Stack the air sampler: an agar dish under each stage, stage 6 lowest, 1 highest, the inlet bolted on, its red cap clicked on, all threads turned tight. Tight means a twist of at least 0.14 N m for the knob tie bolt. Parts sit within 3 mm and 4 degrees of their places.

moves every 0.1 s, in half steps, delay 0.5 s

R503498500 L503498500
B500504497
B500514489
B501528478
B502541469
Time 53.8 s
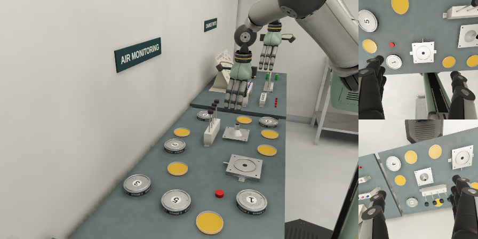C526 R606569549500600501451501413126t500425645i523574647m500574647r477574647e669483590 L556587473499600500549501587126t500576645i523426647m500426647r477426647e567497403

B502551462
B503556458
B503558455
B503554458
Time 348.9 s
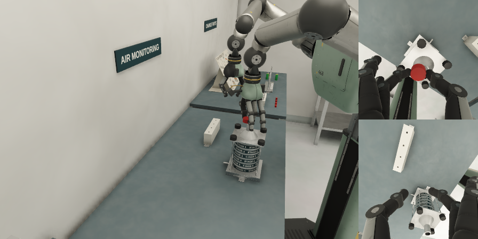C526 R561601533500600500600500508039t500471645i523597634m500528647r477601631e598507593 L568605473499600499479501598025t500523644i523422645m500480646r477422645e580509404

hold
hold
hold
hold
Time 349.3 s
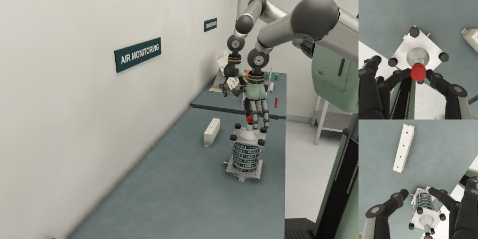C526 R560601533500600500600500508039t500471645i523597634m500528647r477601631e598507593 L572606477500600499479501598025t500523644i523422645m500480646r477422645e579510407

hold
L502504494497500500500
L502510494496500502500
L503512497497500503500
L503510500
L504510498
L503510497
L503510497
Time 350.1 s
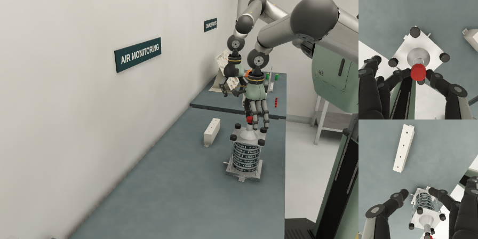C526 R561601533500600500600500508039t500471645i523597634m500528647r477601631e598507593 L572607476499600498479502598025t500523644i523422645m500480646r477422645e579510408

L503512497
L503512497
L503508497
hold
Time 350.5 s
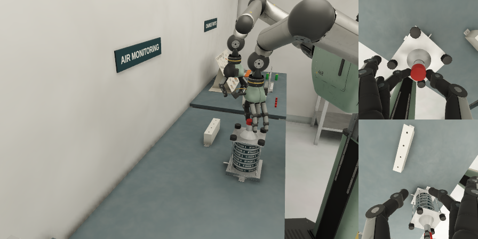C526 R561601533500600500600500508039t500471645i523597634m500528647r477601631e598507593 L572610477499600498479502598025t500523644i523422645m500480646r477422645e578512409

hold
L501502498t500471486i500499500m500541477
L501504498t500469485m500543474
L503508497t500469484i500500501m500544473
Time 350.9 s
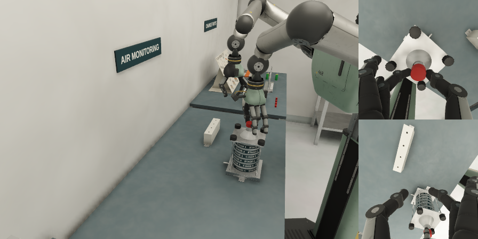C526 R561601533500600500600500508039t500471645i523597634m500528647r477601631e598507593 L572612477499600498479502598025t500523644i523422645m500480646r477422645e577513409

L503512497i500501500
L503516497
L503518497t500470485
L502520494
L502522494
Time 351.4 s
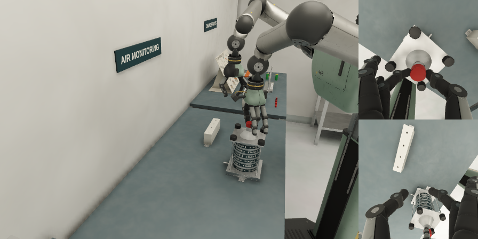C526 R561601533500600500600500508039t500471645i523597634m500528647r477601631e598507593 L572612477498600498479502598024t500522644i523421645m500480645r477422645e577513409

hold
L502520494498500499500
hold
hold
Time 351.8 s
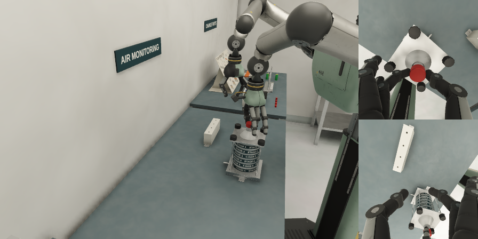C526 R561601533500600500600500508039t500471645i523597634m500528647r477601631e598507593 L572613477498600498479502598024t500521643i523423645m500479645r477422645e577514409

L502510494
L502500494
L504496495
L503494497
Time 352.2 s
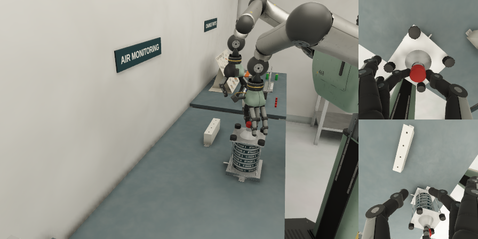C526 R561601533500600500600500508039t500471645i523597634m500528647r477601631e598507592 L572613477498600497479502598024t500521643i523422645m500479645r477422645e577514410

L503494497
hold
hold
hold
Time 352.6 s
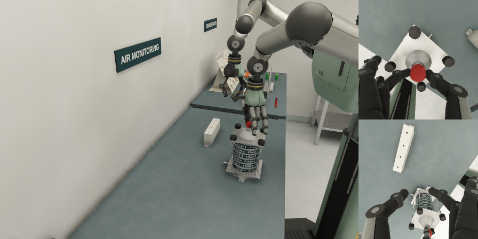C526 R560601533500600500600500508039t500471645i523597634m500528647r477601631e598507592 L572613477499600497479503598024t500521643i523422645m500480645r477422645e577514410

Lt500484494m500525490
L503494497t500501500m500501500
Lm500499500
hold
Lt500500499
Li500498499m500499500r500498499
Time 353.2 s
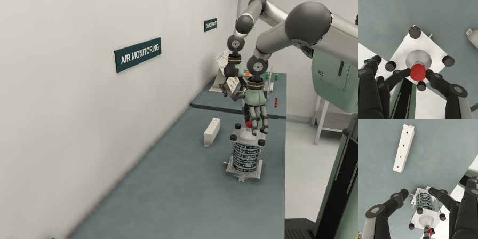C526 R560601533500600500600500508039t500471645i523597634m500528647r477601631e598507593 L572612477499600497479503598024t500522644i523422645m500479646r477422645e577513410

Lt500504500i500497499m500495500r500497499
Lt500510500i500486493m500489500r500487493
Lt500515501i500483491m500488500r500486492
Lt500515501i500484490m500487500r500487491
Lt500514501i500489492m500488501r500488492
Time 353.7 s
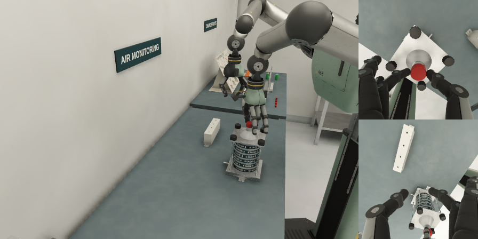C526 R561601533500600500600500508039t500471645i523597634m500528647r477601631e598507593 L572612477499600497479503598030t500525644i523422645m500477646r477422645e577513409

Lt500508500i500493494r500490492
Lt500505500i500494495m500495500r500492494
hold
hold
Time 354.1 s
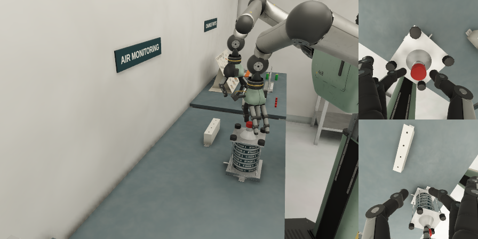C526 R561601533500600500600500508039t500471645i523597634m500528647r477601631e598507593 L572612476499600497479503598049t500534644i523408638m500467646r477410639e577513409

hold
L503494497
L503488497
L501480498
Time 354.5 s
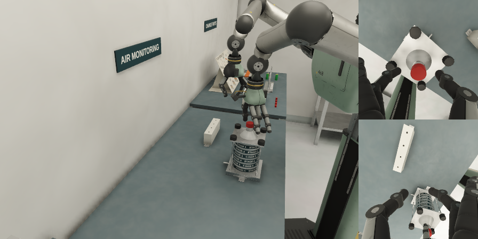C526 R560601533500600500600500508039t500471645i523597634m500528647r477601631e598507593 L572612476499600497479503598068t500544645i523398630m500458647r477398630e577513409

L503472500r500500499
L503460493e518466491
L504450483503500500500r500499499e531446481
L506442461r500496496e537450458
L509442432r500496496e537466429
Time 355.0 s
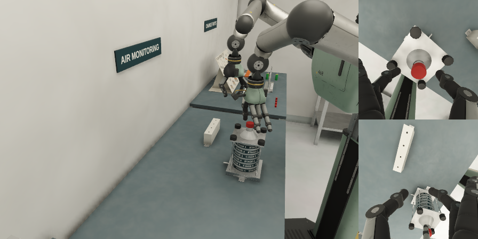C526 R560601533500600500600500508039t500471645i523597634m500528647r477601631e598507593 L572610476499600497479503598069t500544645i523398629m500457646r477398630e578512409

L507452415503500497500e539480413
L504464413r500498498
L502476427501500498500
L502484447e526494452
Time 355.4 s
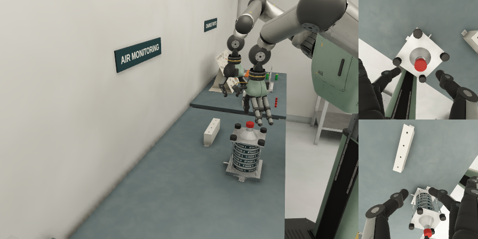C526 R561601533500600500600500508039t500471645i523597634m500528647r477601631e598507593 L572600473499600498479502598069t500544645i523398629m500457646r477400631e584502404

L502492468500500500500e520490475
hold
hold
hold
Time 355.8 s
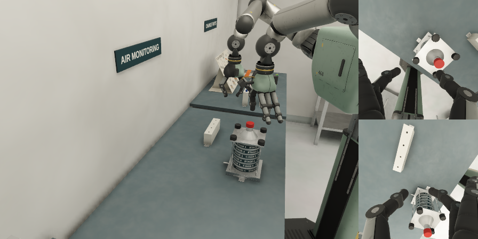C526 R561601533500600500600500508039t500471645i523597634m500528647r477601631e598507593 L572592455500600500478500598069t500544645i523398629m500457646r477401632e592499386

hold
hold
hold
hold
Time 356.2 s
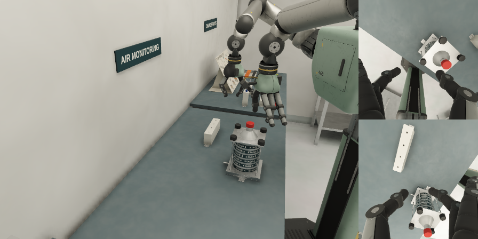C526 R561601533500600500600500508039t500471645i523597634m500528647r477601631e598507593 L572591451500600500478500598069t500544645i523398629m500457646r477401632e595498383

hold
hold
hold
hold
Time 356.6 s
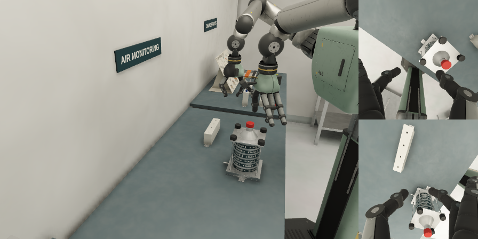C526 R561601533500600500600500508039t500471645i523597634m500528647r477601631e598507593 L572591451500600499478501598069t500544645i523398629m500457646r477401632e595498383

hold
hold
hold
hold
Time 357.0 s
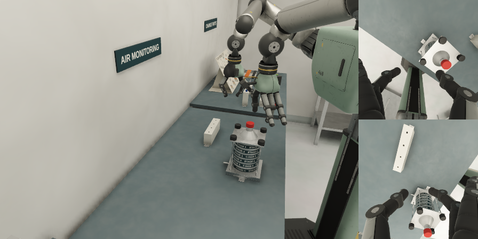C526 R561601533500600500600500508039t500471645i523597634m500528647r477601631e598507593 L572591451500600499478501598069t500544645i523398629m500457646r477401632e595498383

done
